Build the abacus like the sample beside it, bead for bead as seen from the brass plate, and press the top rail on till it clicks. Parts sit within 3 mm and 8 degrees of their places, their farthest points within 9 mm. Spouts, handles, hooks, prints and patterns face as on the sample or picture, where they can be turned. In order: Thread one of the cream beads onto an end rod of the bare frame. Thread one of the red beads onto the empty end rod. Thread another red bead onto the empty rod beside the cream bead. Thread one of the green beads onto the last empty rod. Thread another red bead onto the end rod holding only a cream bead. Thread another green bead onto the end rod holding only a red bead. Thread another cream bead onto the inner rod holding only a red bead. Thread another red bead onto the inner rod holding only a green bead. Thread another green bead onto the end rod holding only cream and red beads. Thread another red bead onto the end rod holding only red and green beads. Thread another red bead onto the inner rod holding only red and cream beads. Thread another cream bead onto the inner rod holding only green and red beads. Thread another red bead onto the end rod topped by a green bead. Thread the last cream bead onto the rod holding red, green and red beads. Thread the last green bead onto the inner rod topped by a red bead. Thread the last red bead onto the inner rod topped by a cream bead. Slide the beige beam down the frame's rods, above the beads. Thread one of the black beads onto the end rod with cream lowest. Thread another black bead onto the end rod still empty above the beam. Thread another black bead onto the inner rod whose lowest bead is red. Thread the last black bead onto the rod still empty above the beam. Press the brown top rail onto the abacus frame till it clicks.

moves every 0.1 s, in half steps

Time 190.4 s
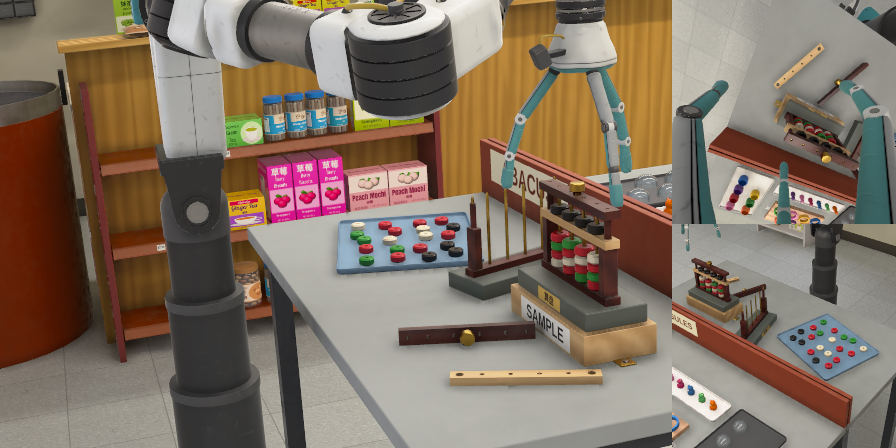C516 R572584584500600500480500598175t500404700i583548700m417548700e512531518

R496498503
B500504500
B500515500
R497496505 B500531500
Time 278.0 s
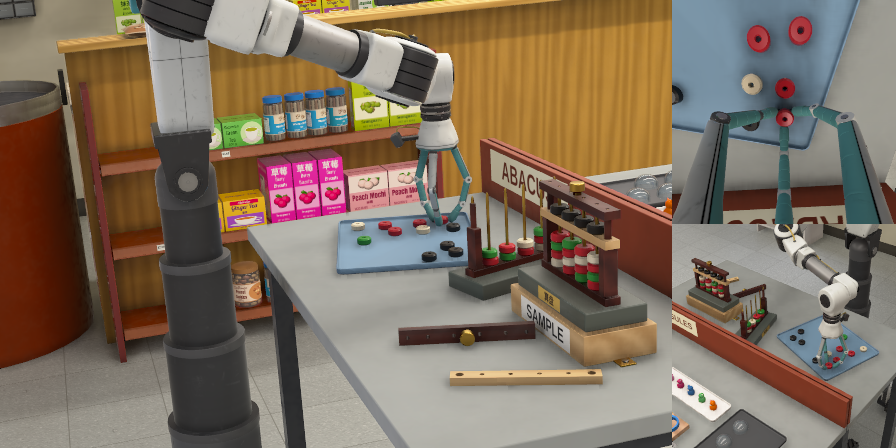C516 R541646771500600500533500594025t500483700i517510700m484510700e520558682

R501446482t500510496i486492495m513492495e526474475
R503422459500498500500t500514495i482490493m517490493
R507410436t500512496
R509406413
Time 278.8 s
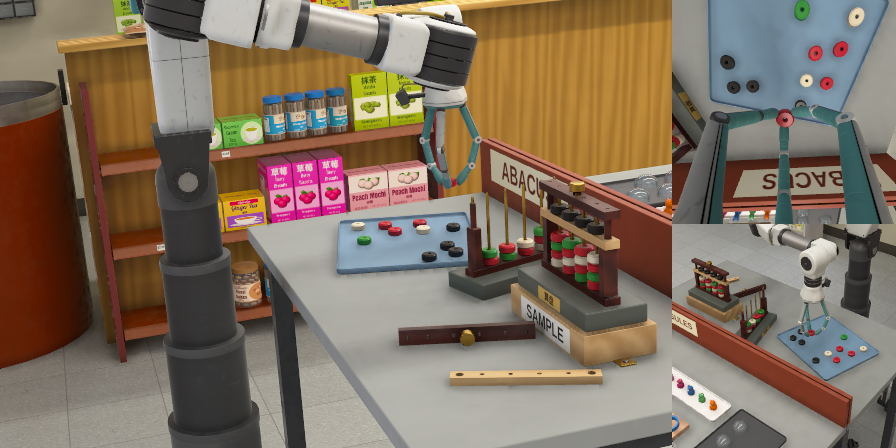C516 R544621748501600500532500595022t500485699i516509699m485509699e534549656

R513436378498498500500
R513440378
R513446376498496502500
R515452374
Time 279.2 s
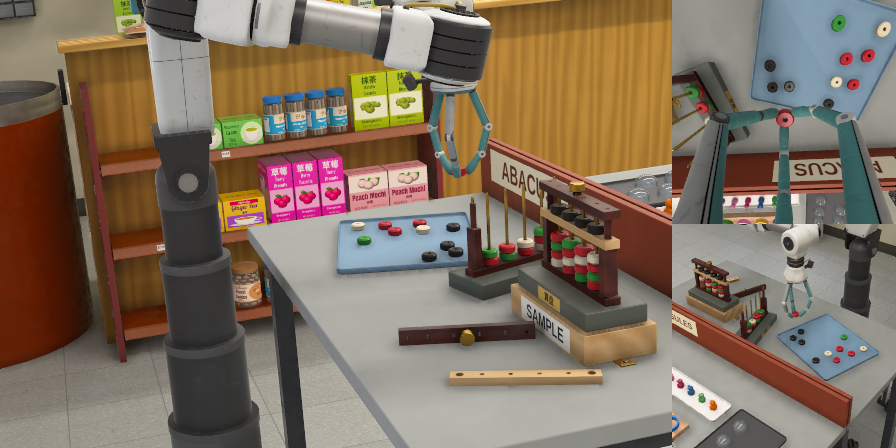C516 R547611727501600500531499595022t500485699i516509699m485509699e536544636

R516458371
R516464369498498500500
R514470370e476474374
R514478368498498500500
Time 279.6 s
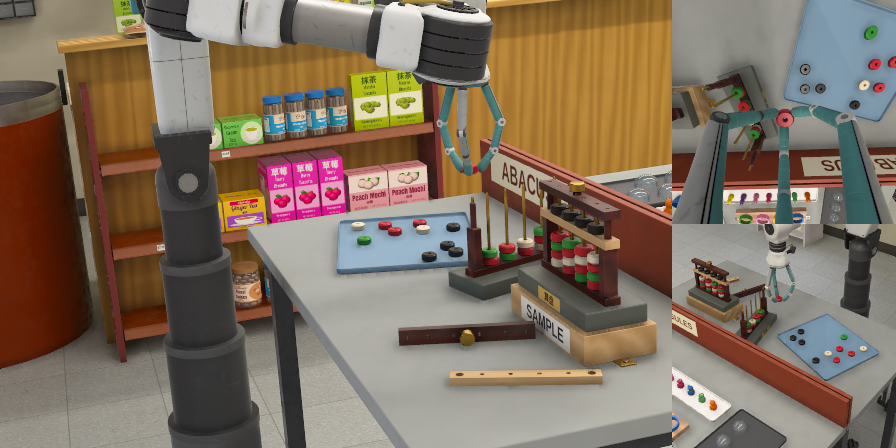C516 R550605702500600500529500596022t500485699i516509699m485509699e534540615

R514484370
R513492378498498500500
R512500394i482491494m517491494
R508504419
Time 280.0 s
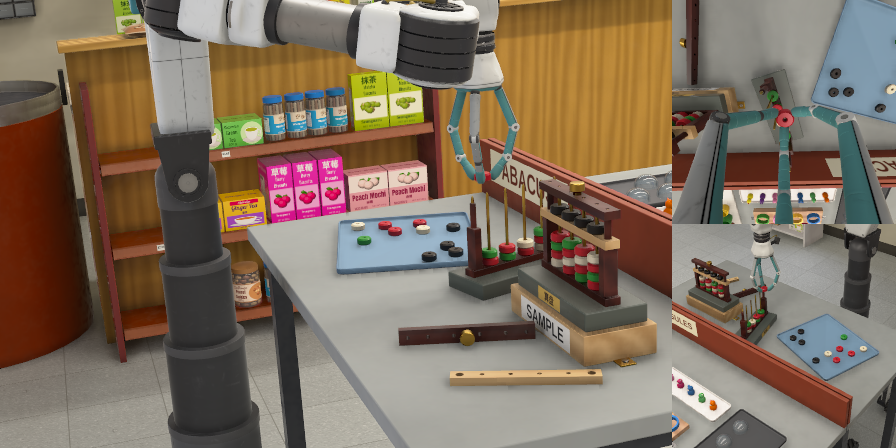C516 R552604684500600500528500596022t500485699i516509699m485509699e527537596

R505504446
R501500471
hold
R498498500
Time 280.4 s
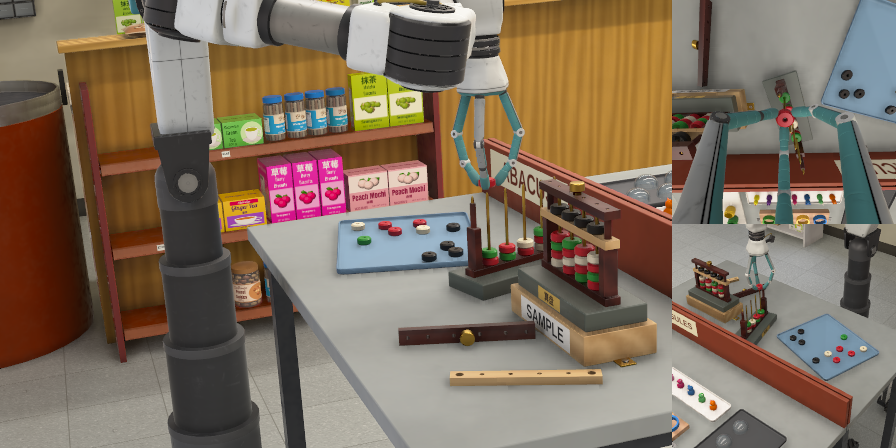C516 R553604676500600500528500596022t500485699i516510699m485509699e524537590

hold
hold
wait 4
R496502503500496500500
R494508501500492500500
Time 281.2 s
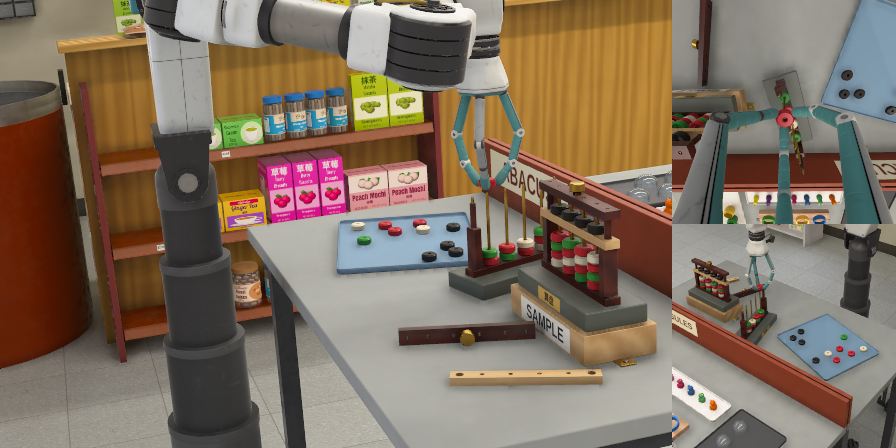C516 R553605676500600500527500596022t500485699i516510699m485509699e524537590

R494516499
R496522499
R496532501
R496546501t500511497i481491493m518492494
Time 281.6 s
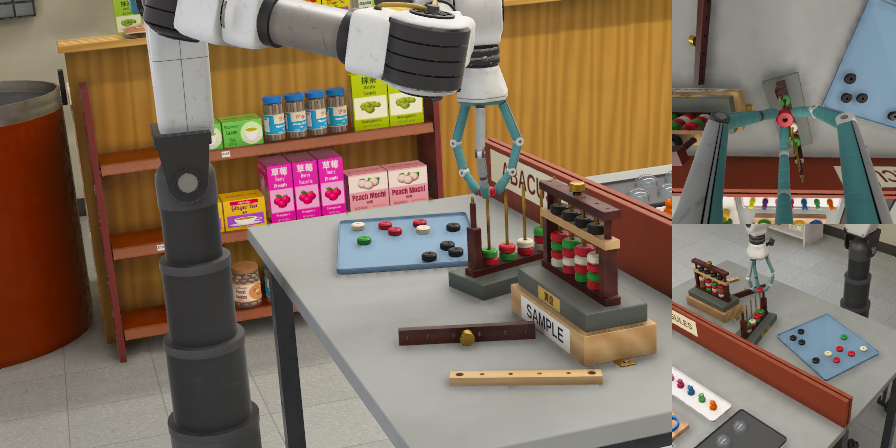C516 R553608676500600499525500597022t500485699i516510699m485509699e523539590

R496564503
R498580500
R498584502e489534498
R498580502e489530498
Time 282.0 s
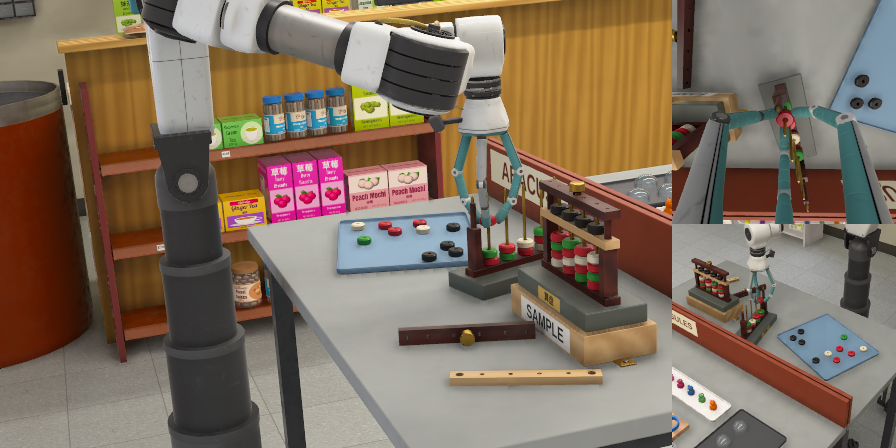C516 R553621676500600499525501597022t500485699i515510699m485510699e522545590

R498564502
R496548501
R496526501
hold
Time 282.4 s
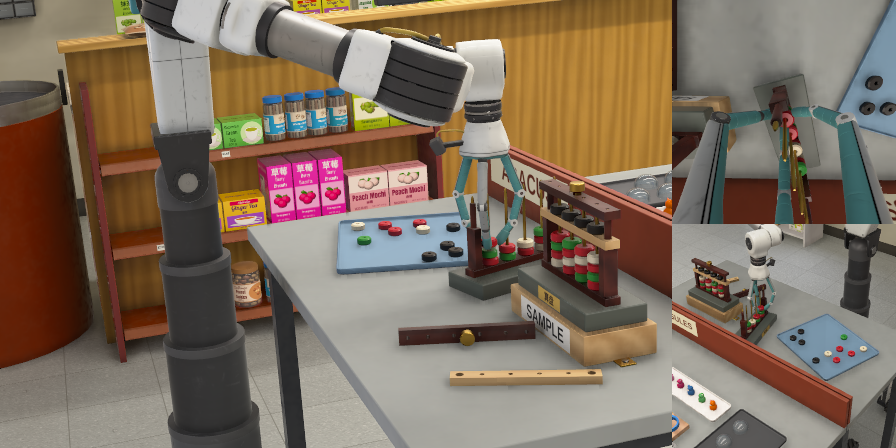C516 R553630676500600499525501597022t500485699i515510699m485510699e521548591

hold
hold
R498500502t500508497i486493495m514493495
Rt500503500i495498499m505498499
R498502502t500499500i501500500m499500500
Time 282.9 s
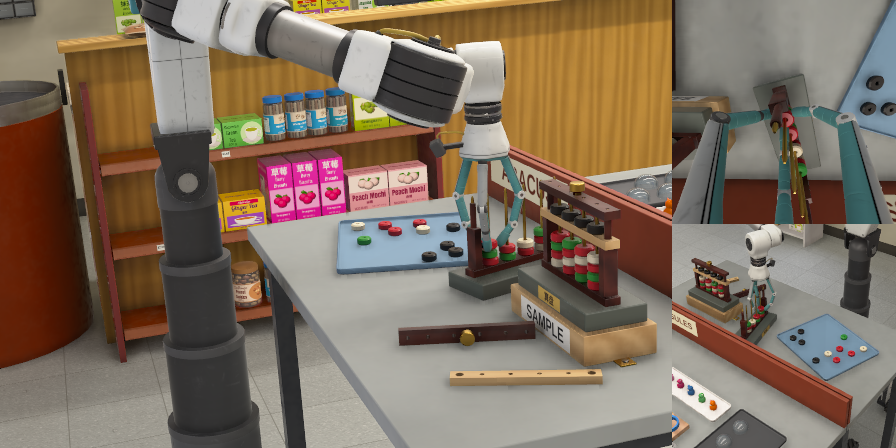C516 R553631676500600500525500597023t500484699i516510699m484510699e521548591

Rt500499500i501501500m499501500
R496494503t500498500i501501500m499501500
R496482503t500498500i502501500m498501500
R498454502t500494500i504502500m495503500
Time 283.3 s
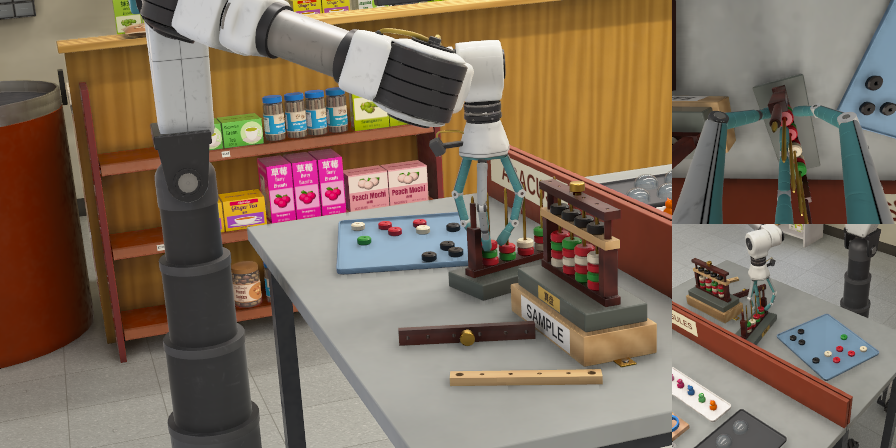C516 R553630676500600500525500597029t500481699i518512699m482511699e521548591

R498424500t500491500i506503500m494503500
R498392500
R496374503
R494376511t500499500i501500500
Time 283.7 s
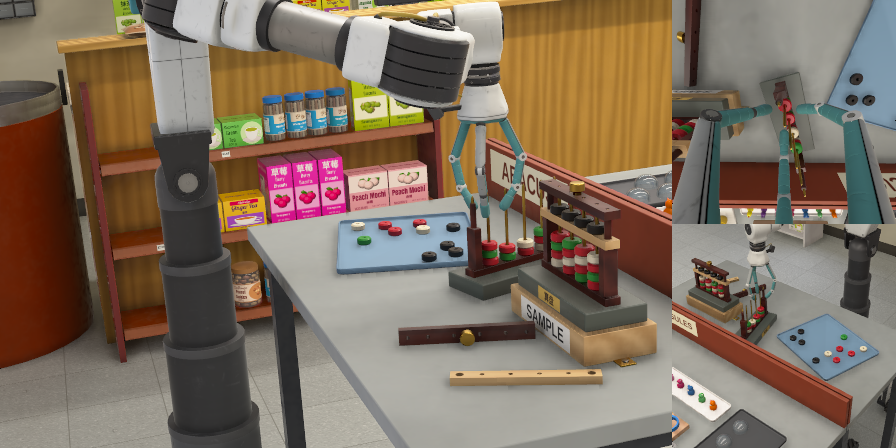C516 R553613676501600500525500597042t500473699i524514700m476514699e522542590

R492392524e520448513
R484424558500502502500
R477454589500504502500
R467484617500508500500
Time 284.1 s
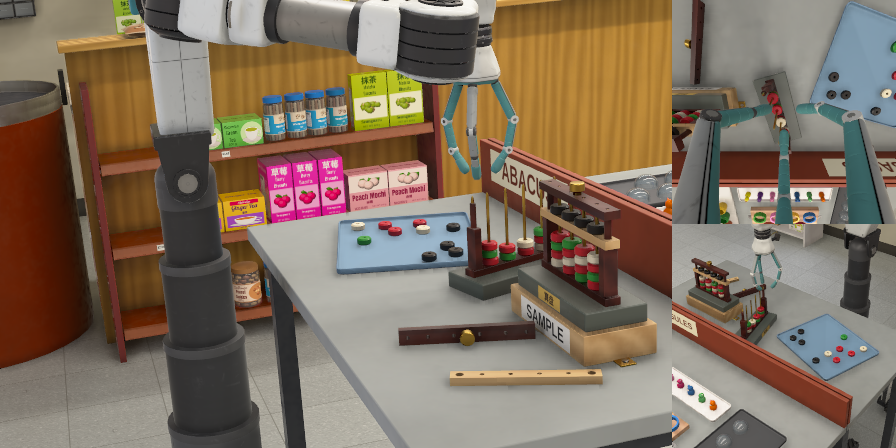C516 R550601686500600500526500596042t500473699i524514700m476514699e527536596

R466502632500510500500
R463518636500510500500
R463528636500510500500
R462538634500512500500
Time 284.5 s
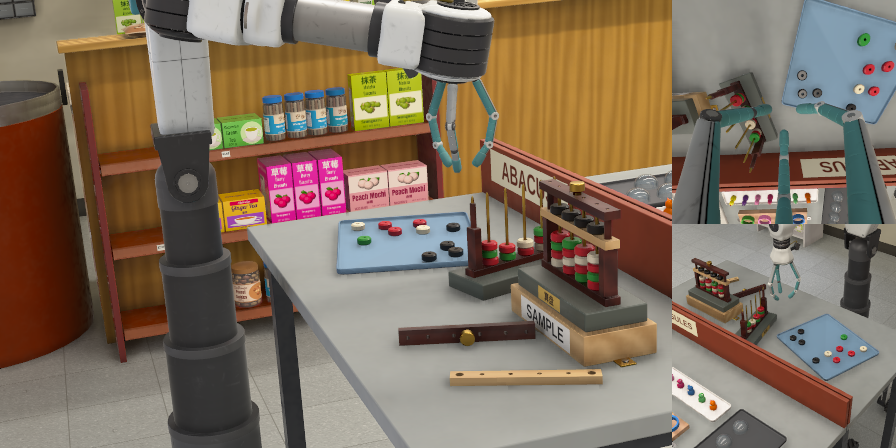C516 R546603705500600500531501595042t500473699i524514700m476514699e534539616

R464546632500512498500e514526617
R466552630502514498500
R465556626502512498500
R467562623502512500500
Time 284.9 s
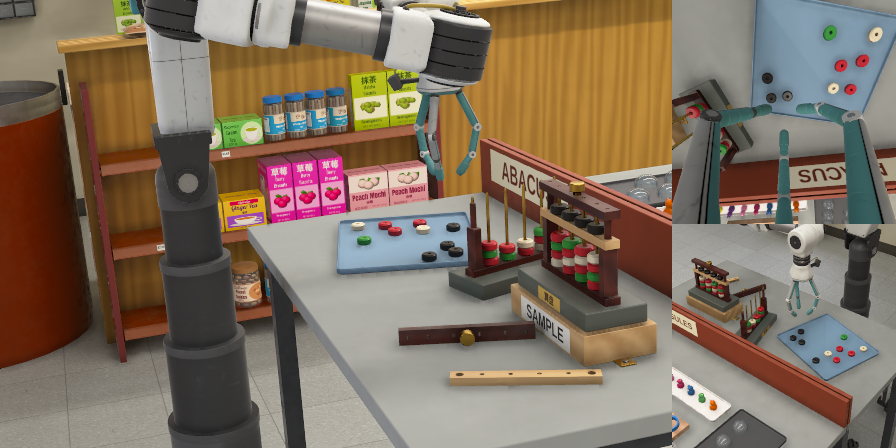C516 R540613730500600499539501592042t500473699i524514700m476514699e536544637

R466566622502512500500
R468570619502512500500
R467574617502512498500
R469578615502510498500
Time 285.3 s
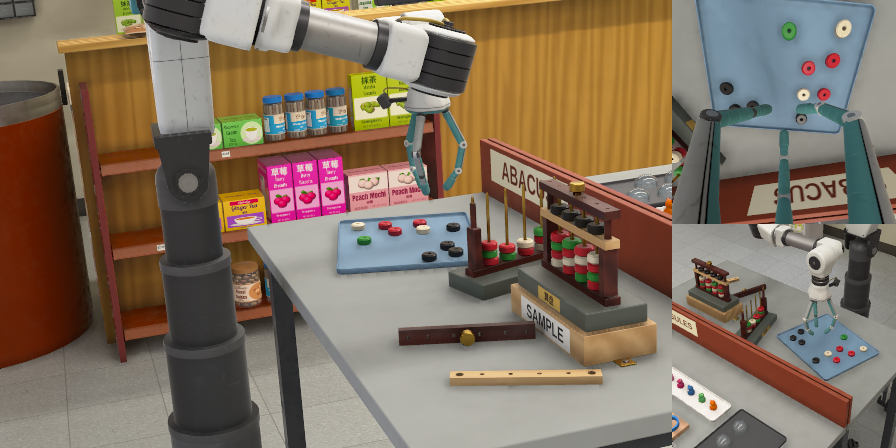C516 R535625750500600499545501589042t500473699i524514700m476514699e533551656

R468582609502510498500
R472580598502508500500
R478574583e457526582
R484558560502504498500
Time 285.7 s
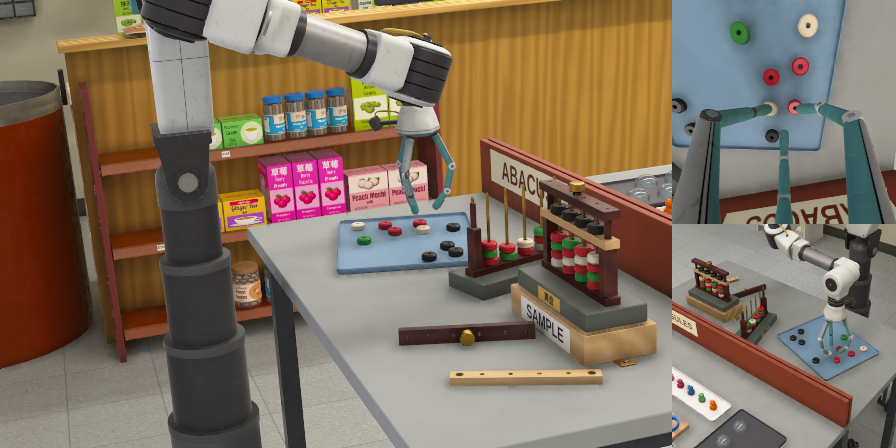C516 R531638766499600499549501587042t500473699i524514700m476514699e525557673

R489540541502502498500
R492520522
R495508509
hold
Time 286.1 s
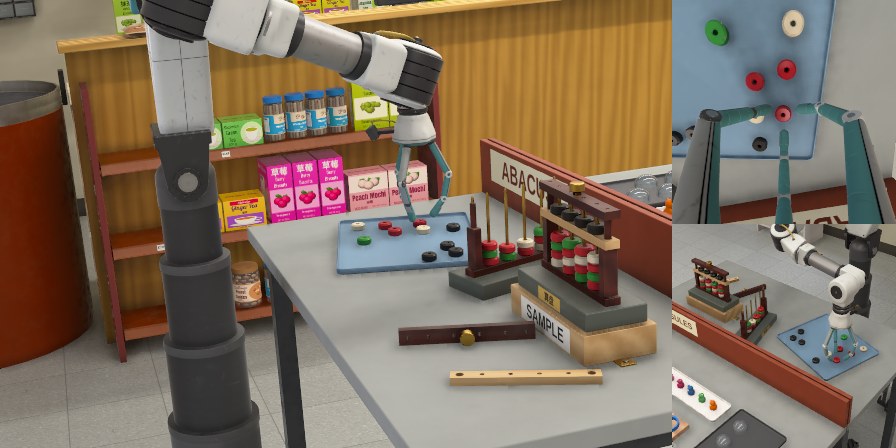C516 R530642770500600500550500587042t500473699i524514700m476514699e522559679

hold
hold
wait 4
R498498498
hold
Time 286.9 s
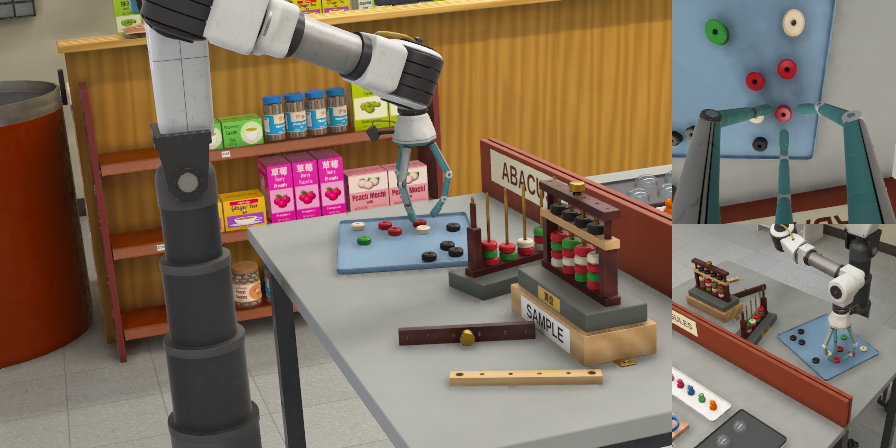C516 R530642770500600500550500587042t500473699i524514700m476514699e522559678

hold
hold
hold
R498516500t500504500i496497500m504497500
R498528500
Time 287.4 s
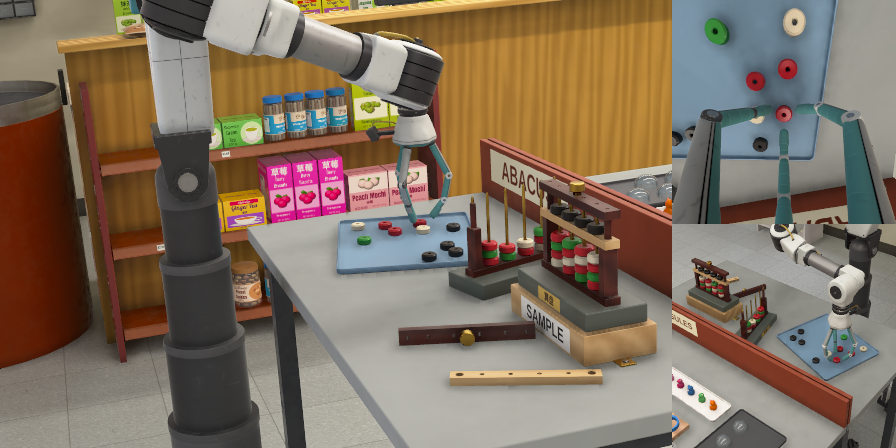C516 R530644769500600500550500587037t500475699i522512700m478512699e522559678

R498530500t500504500i496497500m504497500
Rt500504500i496498500m504498500
Rt500504500i496498500m504498500
Rt500504500i496498500m504498500
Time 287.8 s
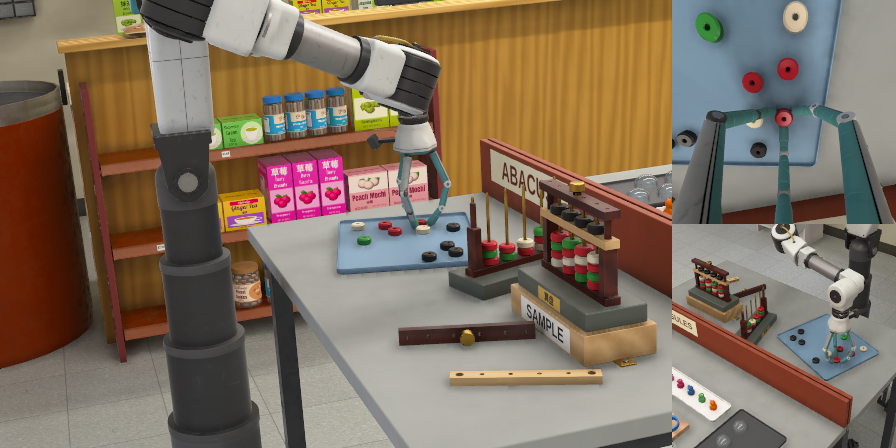C516 R530647769500600500550500587027t500480699i518510700m483510699e521561679

R498496500t500504500i495498500m504498500
R498490500t500499500i499500500m501500500
R501470494t500504498i493496497m507496497
R506446485t500510497i487492495m514492495
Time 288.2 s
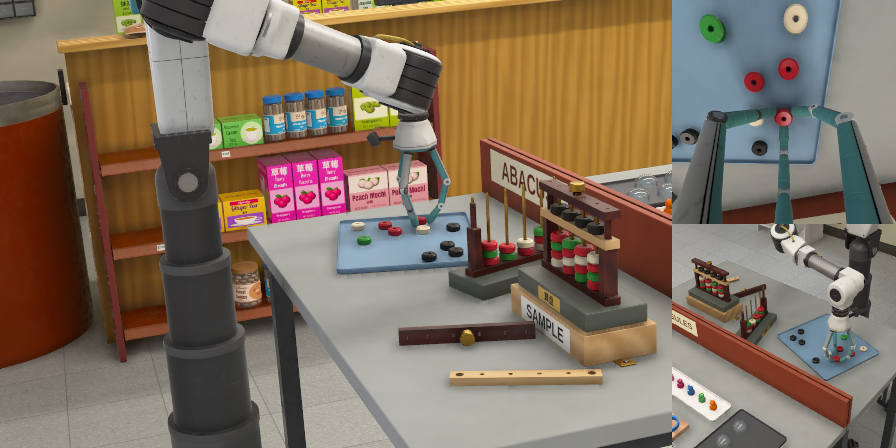C516 R530644769500600500550500587023t500481699i516509699m485509699e522560678

R516424465t500514495i483490493m517490493
R525410445t500514496m515491494
R534406427t500513496i484489494e548456425
R540410414t500508498i490491496m509494497e546454415
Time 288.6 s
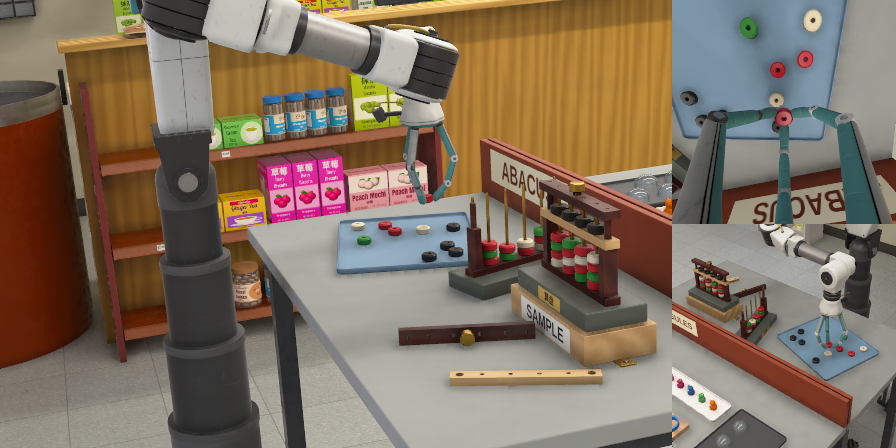C516 R535630760501600501550499587022t500482698i515510699m486508699e528555669

R544416405t500509498i489490496m510493497
R545422399t500511497i487489495m511492496
R547430396t500513496i486489494m513491495
R549434394t500514496i485488494
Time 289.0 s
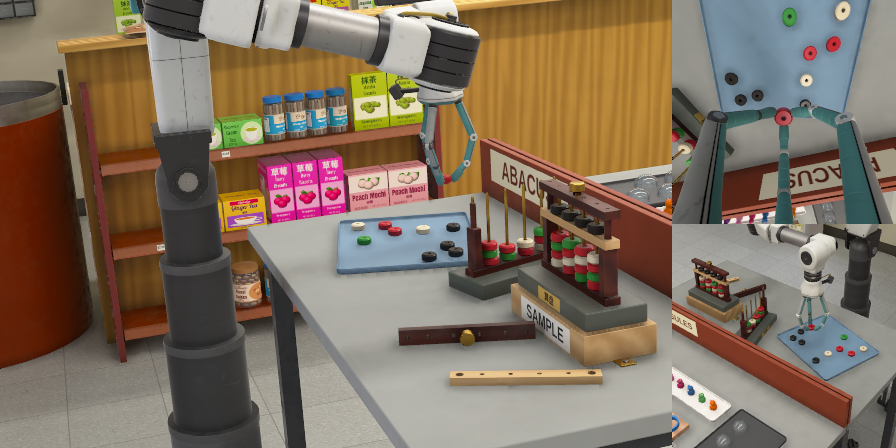C516 R543617743501600501550499587022t500481699i515509699m486508699e534549653

R550442392
R552446390
R552452388e509466397
R553456385
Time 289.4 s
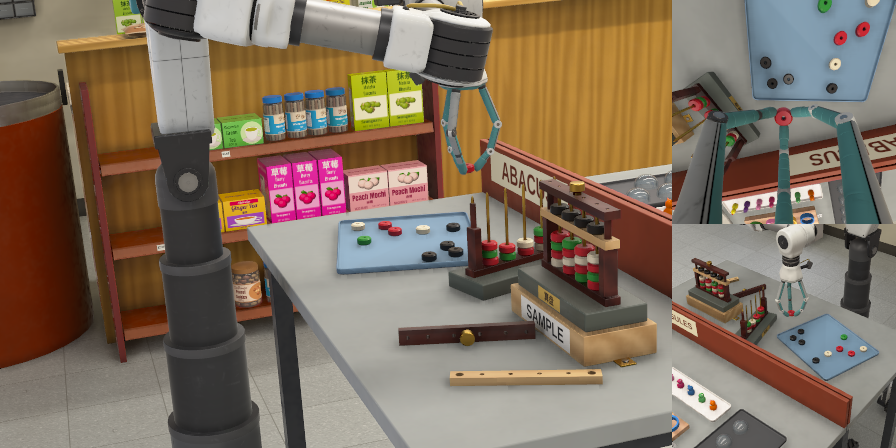C516 R552609724500600501550499587022t500482699i515509699m486508699e536544635

R553462385
R555468385
R553478383t500513496i486487494
R553486383
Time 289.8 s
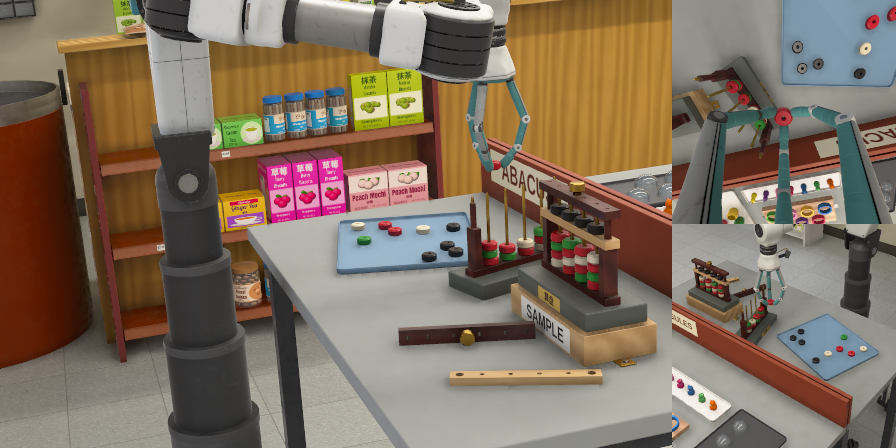C516 R561604704500600501550499587022t500481699i515509699m487508699e535540618

R548494392
R543498407
R531502432
R522504454i486487494m512490495
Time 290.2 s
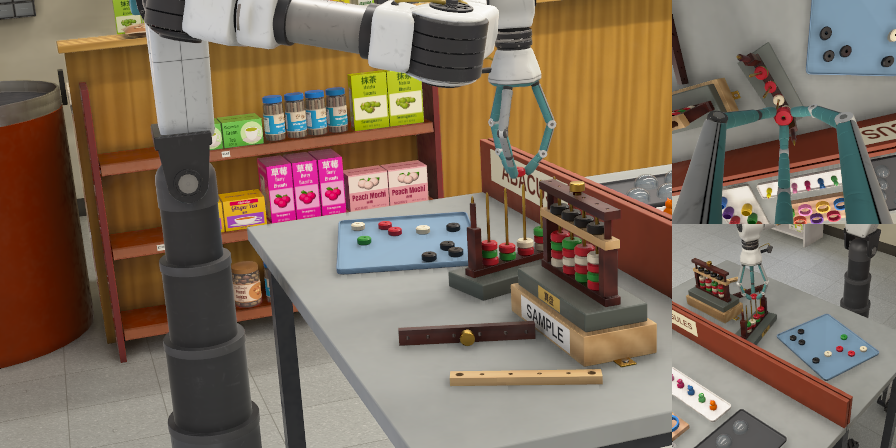C516 R568604688500600501550500587022t500481699i515508699m487508699e531539605

R510502476
hold
hold
hold
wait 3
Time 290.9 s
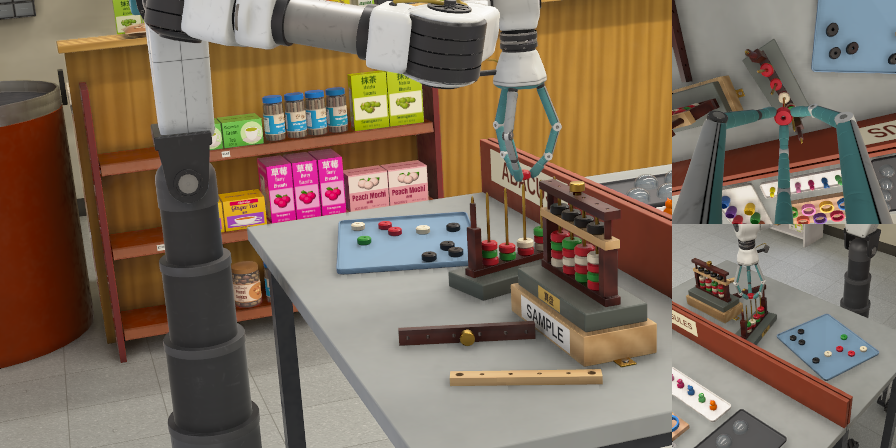C516 R569605686500600500550500587022t500481699i515508699m487508699e530539603

R496498503
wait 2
R498502502e500496498
R501508504
R500516502m511490495
R498522502
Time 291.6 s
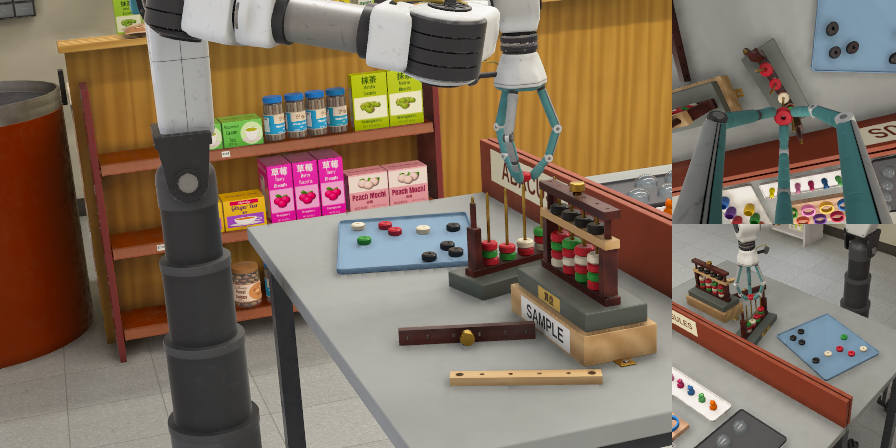C516 R570605686500600500550500587022t500481699i515508699m487508699e530538603

R496532501
R498544502
R498564502
R496580503
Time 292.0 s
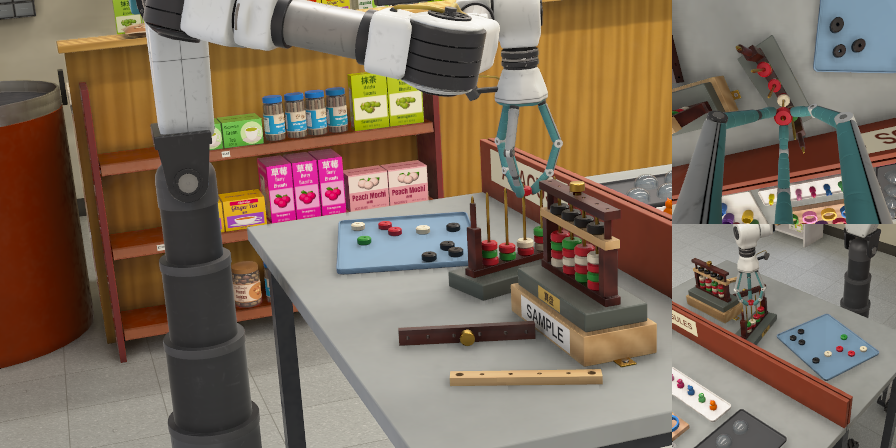C516 R570612686500600500550500587022t500481699i515508699m487507699e530542604

R496586501
R496580501
R498564500i487487494m510490495
R496546501
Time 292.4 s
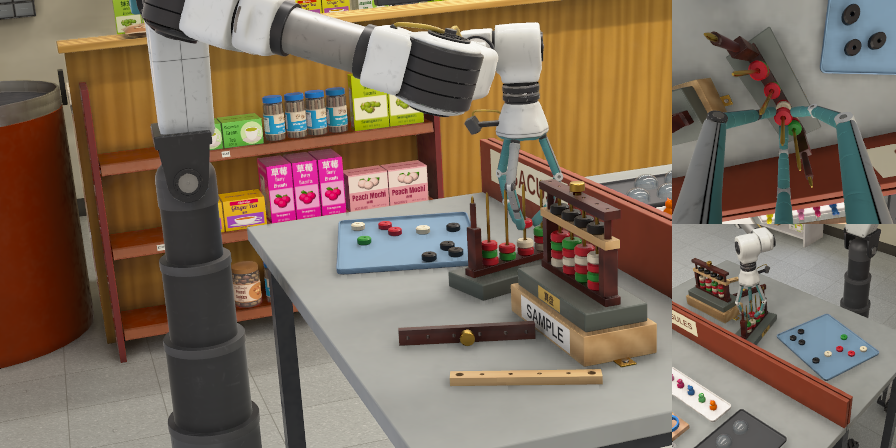C516 R570626686500600500550500587022t500481699i515508699m486507699e528548605

R496526503
hold
hold
hold
R498500500t500511497i491489496m507493497
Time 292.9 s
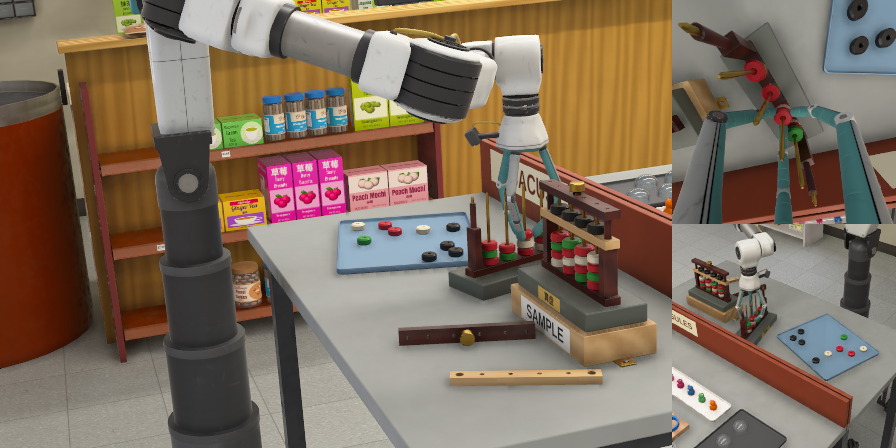C516 R570631686500600500550500587022t500481699i515508699m486507699e528550605

Rt500504499i497496499m503498499
R498502500t500499500i501500500m499500500
Rt500499500i501501500m499501500
R496494503t500499500i501501500m498501500
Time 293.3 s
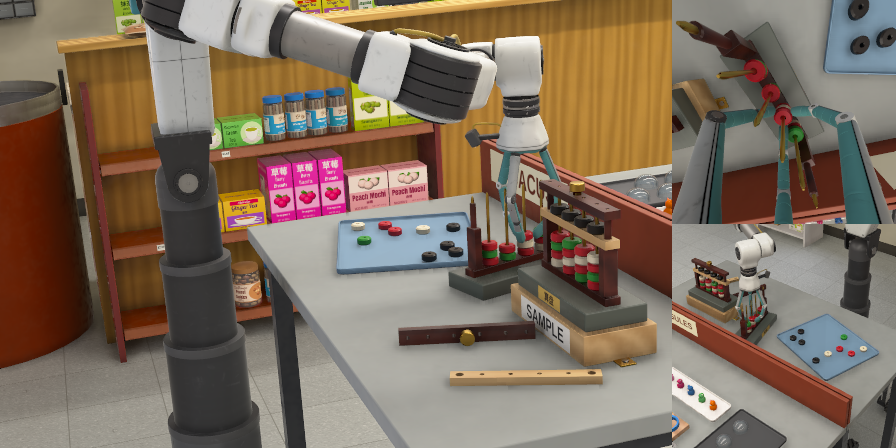C516 R570631686500600500550500587025t500479699i516509699m485508699e528550605

R496482503t500498500i502501500m498501500e504486497
R498454502t500494500i506503500m494503500
R498424500t500494500i507504500m493505500
R498394500m494504500
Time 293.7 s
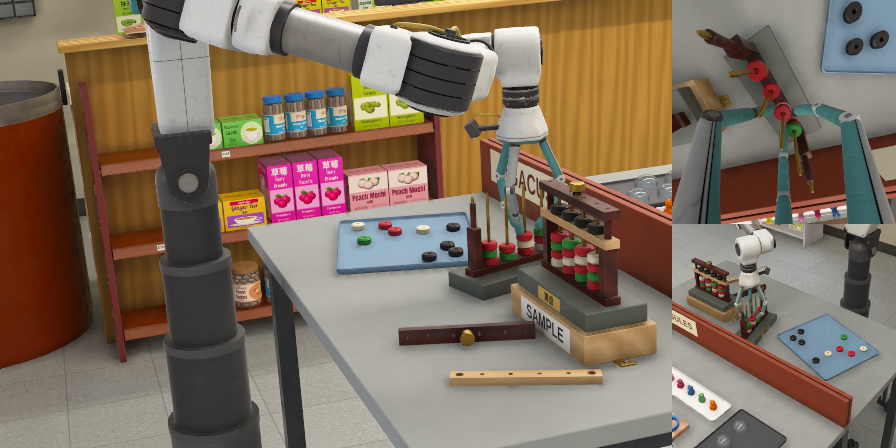C516 R570625686500600500550500587037t500473699i522512699m479511699e528547604

R496376503
R493376509
R488390522
R472422549m500501500e520466531
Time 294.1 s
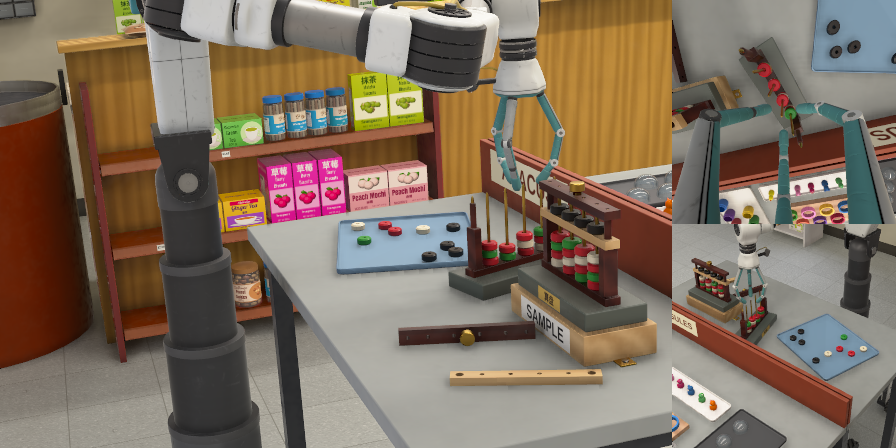C516 R569608687501600500550499587042t500472699i524513699m476513699e530539604

R455454579e524480555
R441486604
R433506617
R431526619
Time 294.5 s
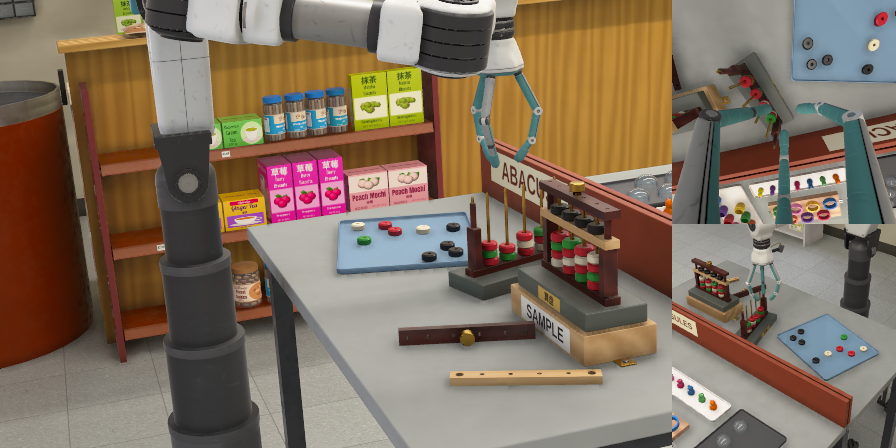C516 R561601702500600500550500587043t500472699i524514699m476514699e535537615

R431540619
R435550617
R435558615
R438566610e496538594
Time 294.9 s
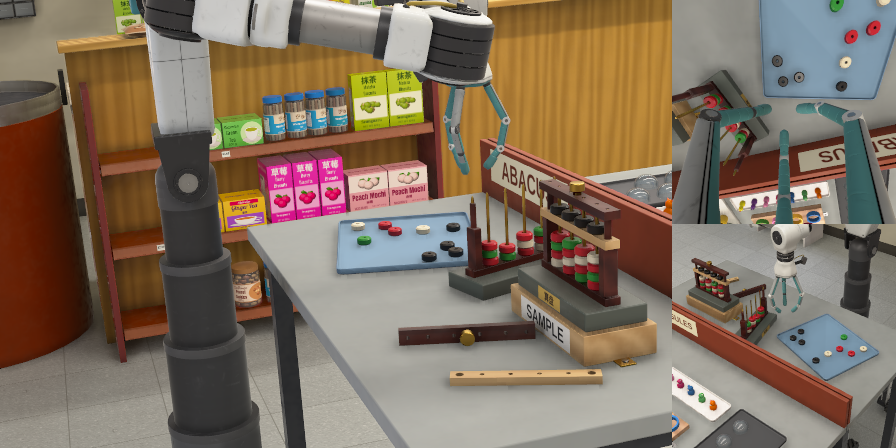C516 R552608719500600500550500587043t500472699i524514699m476514699e536543632

R437570606e490540593
R441576604e485540592
R442582599
R444586597
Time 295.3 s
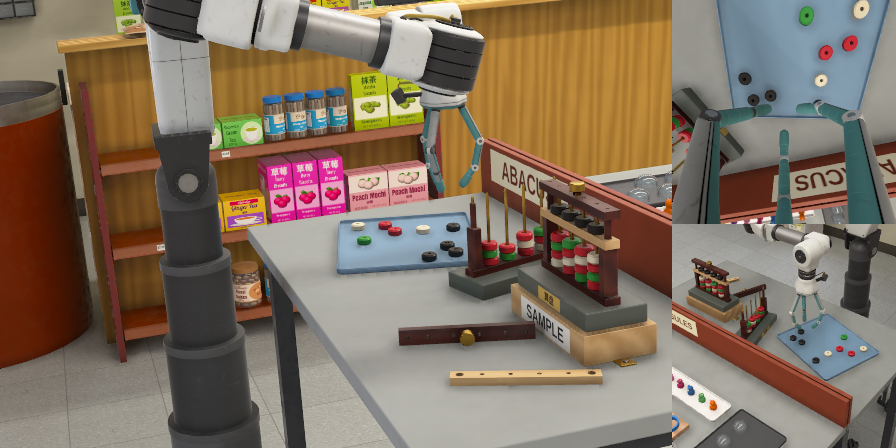C516 R541622739500600499550500587043t500472699i524514699m476514699e534550648

R445590593
R451586583
R459580570
R470562550
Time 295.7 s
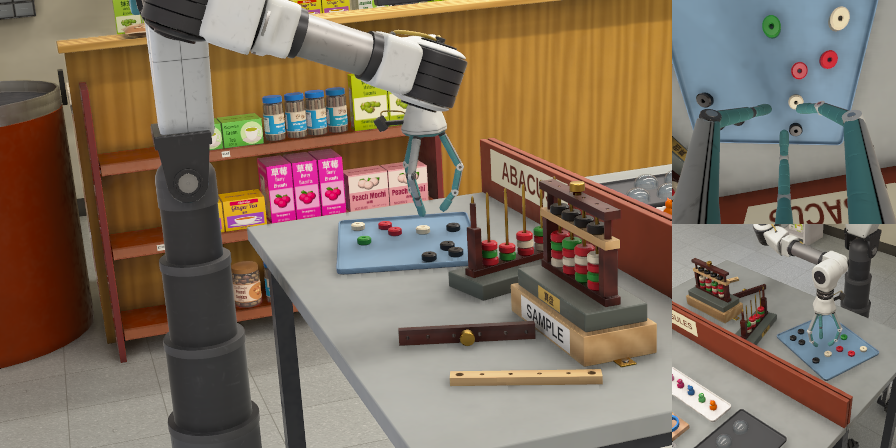C516 R534635752500600499550501587043t500472699i524514699m476514699e529558663

R481544534
R489524518
hold
hold
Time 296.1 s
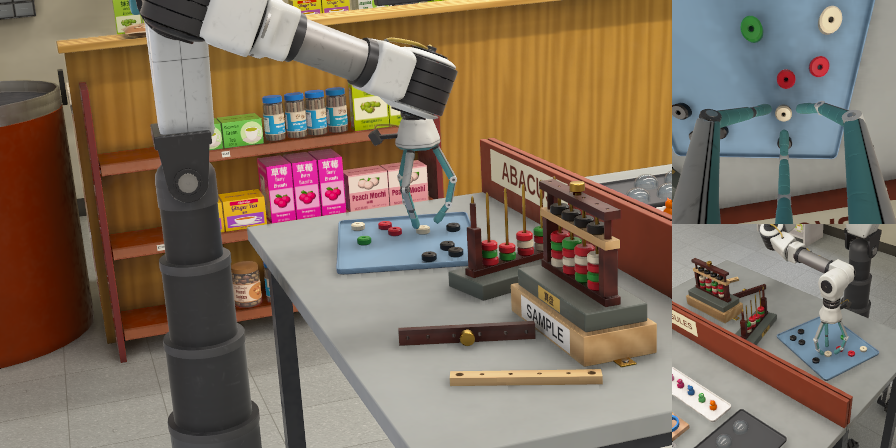C516 R531642758500600500550500587043t500472699i524514699m476514699e526561667

hold
hold
hold
R498514500t500504500i496498500m503498500
R498528498
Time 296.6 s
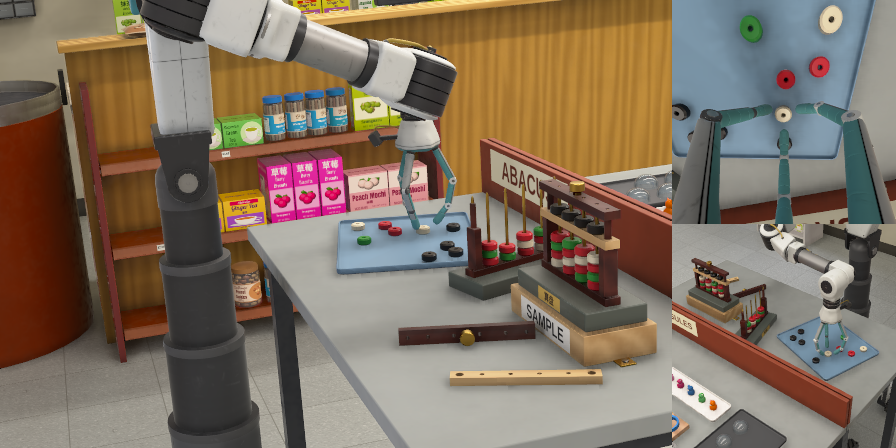C516 R531643758500600500550500587041t500473699i523513699m477514699e526561667

R498528498t500504500i496498500m503498500
Rt500504500i496498500m503498500
Rt500504500i496498500m503498500
Rt500504500i496498500m503498500
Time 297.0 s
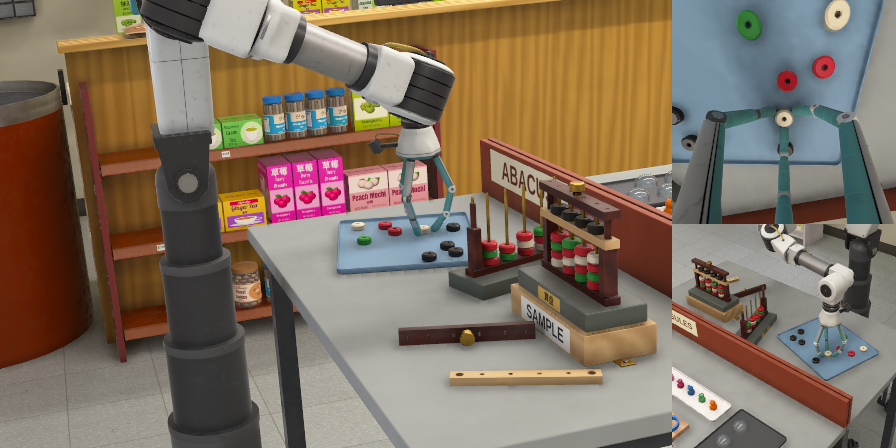C516 R531647758500600500550500587028t500480699i517510699m482511699e525563667

R498496500t500504500i496498500m503498500
R498490500t500504500i496498500m503498500
R501468496t500501500i499499500m499500500e511480494
R506444487t500505498i493495497m506496498
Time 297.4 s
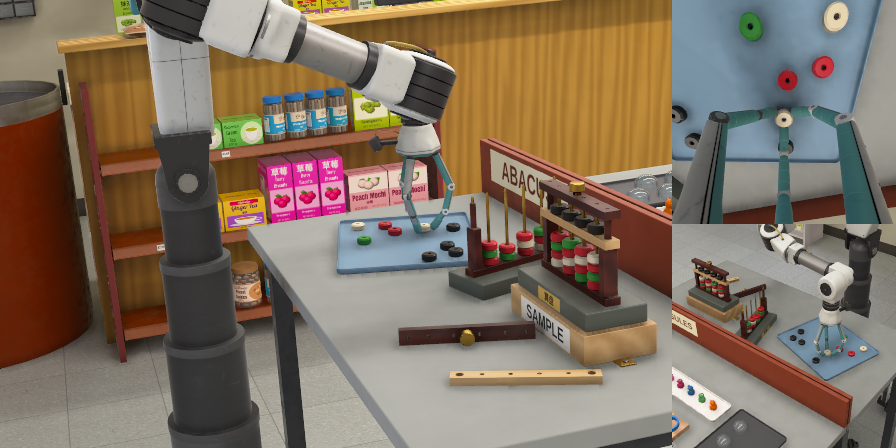C516 R531645758500600500550500587025t500482700i516510700m483510699e526562666

R514420465t500510496i487492494m513493495
R519408444t500513495i483489493m518490493
R528402424i484490494m517491494
R532404413
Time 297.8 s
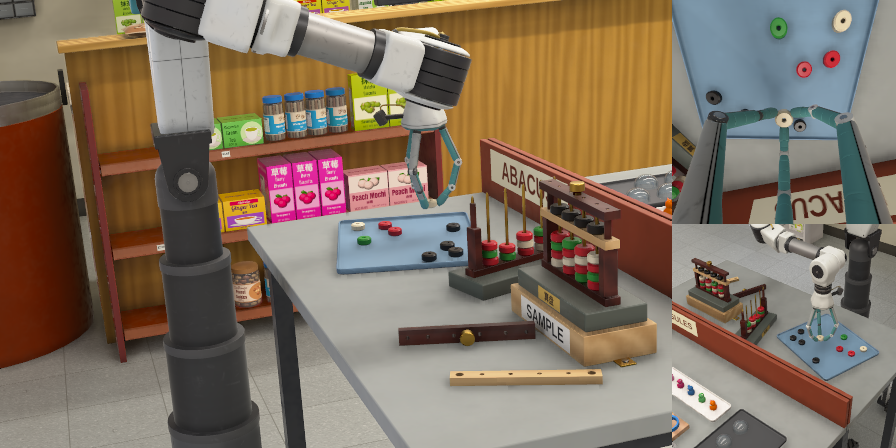C516 R534631750500600500550499587022t500483698i514509699m484510698e531556657

R538410404
R539418398e526454402
R542426393e519456401
R542432389e513458398
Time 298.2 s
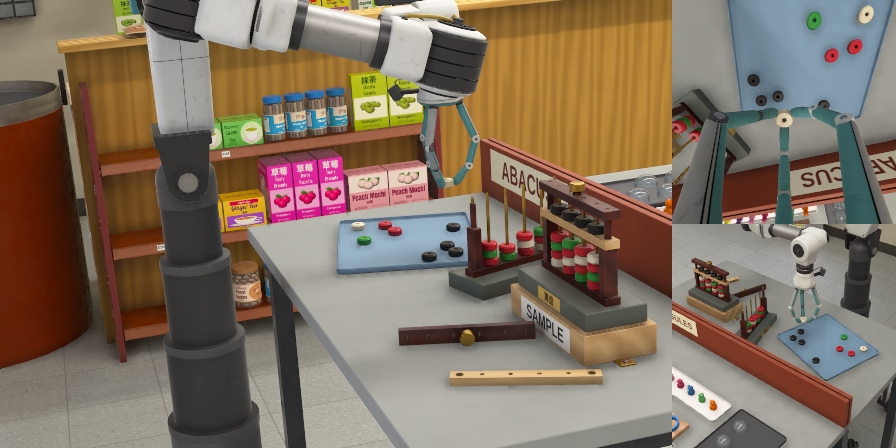C516 R541617733501600501550499587022t500483698i515509699m485510698e535549641

R543438387e506460391
R545444385
R547452382
R546460380
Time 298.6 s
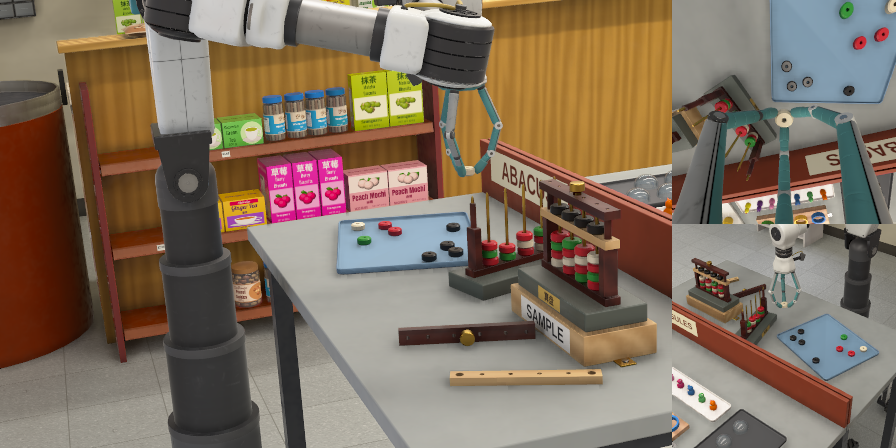C516 R550607711500600501550499587022t500483698i515509699m485510698e535542622

R548468378
R548476378
R543488387
R538496400
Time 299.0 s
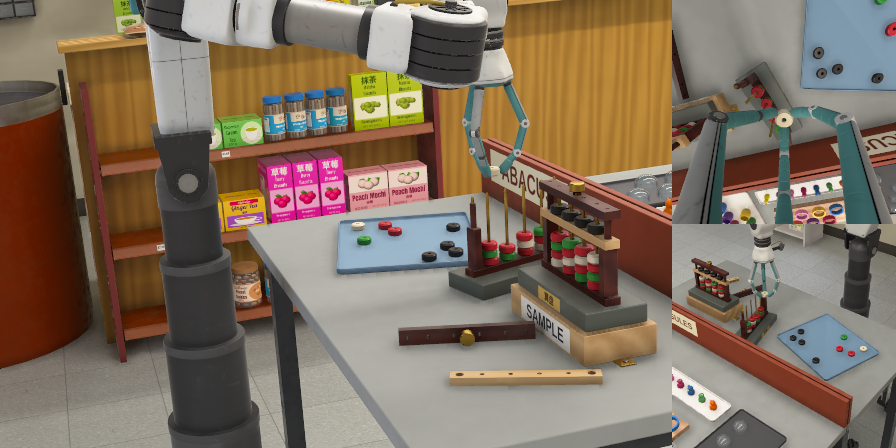C516 R558604690500600501550499587022t500483698i515509699m485510698e531539604

R528502426
R520504450498500500500
R510504474t500511497i483489493m515490494
hold
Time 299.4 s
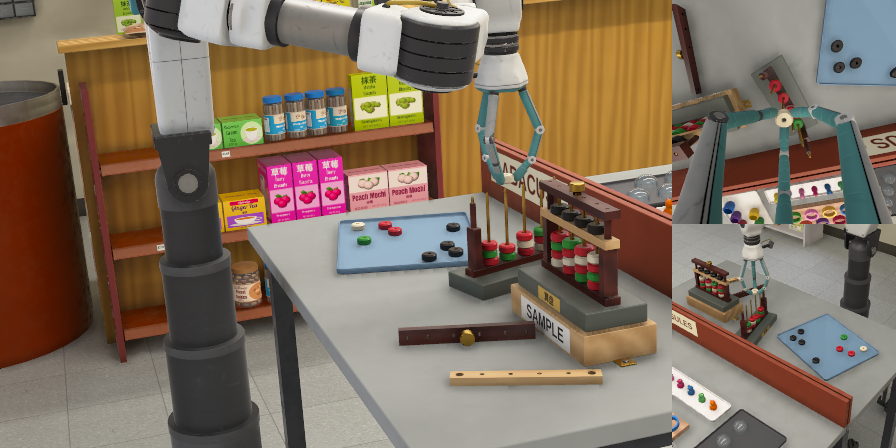C516 R561604682500600500550500587022t500483698i515509699m484509698e527539597

hold
hold
R494502503
R494508503
R494514501
